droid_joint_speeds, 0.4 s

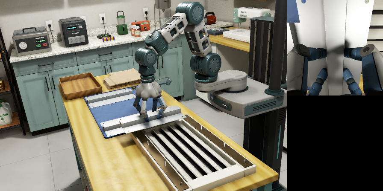R joints -2 -13 13 113 1 54 -31, 563 93 99, 0 0 -100, 71 71 0, 53, tips 0 -35 156, 36 0 157, 0 37 157, -36 0 157. Torso joints 581. Base. Camera 953 1156 650, -30 -88 -37, -93 36 -9

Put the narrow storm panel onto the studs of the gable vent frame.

[-0.40, -0.09, 0.11, -0.15, 0.00, 0.04, 0.49, 0.76, 0.000, 0.000, 0.000, 0.000, 0.000, 0.000, 0.000, 0.000, 0.000, 0.000, 0.000, 0.000, 0.000, 0.000, 0.000, 0.000]
